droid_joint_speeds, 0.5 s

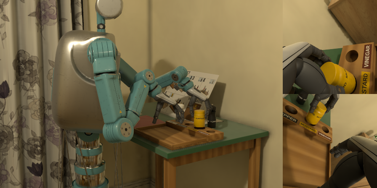R joints 13 16 -40 144 -9 -109 38, 348 -119 892, 0 0 -100, 100 0 0, 96, tips 15 -12 123, 21 106 124, 4 106 125. L joints 49 10 -51 95 19 -82 34, 535 10 882, 1 0 -100, -94 35 -1, 46, tips 16 -15 125, 22 -76 126, 4 -75 126. Torso joints 302. Base. Camera 15 -1685 1294, 14 98 -17, 99 -14 -1

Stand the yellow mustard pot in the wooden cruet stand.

[0.00, 0.00, 0.00, 0.00, 0.00, 0.00, 0.00, 0.00, 0.000, 0.000, 0.000, 0.000, 0.000, 0.000, 0.000, 0.000, 0.000, -0.02, 0.00, -0.01, -0.02, -0.02, 0.03, 0.00, 0.68, 0.000, 0.000, 0.000, 0.000, 0.000, 0.000, 0.000, 0.000, 0.000, 0.000, 0.000, 0.000, 0.000]
